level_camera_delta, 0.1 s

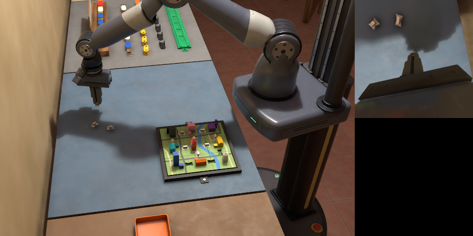R -288 871 1135, -1 100 0, -99 -1 12, 5. Base. Camera 1768, 0 64 76, 100 1 0

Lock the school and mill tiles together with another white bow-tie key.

R548489473500496499495 B500500500
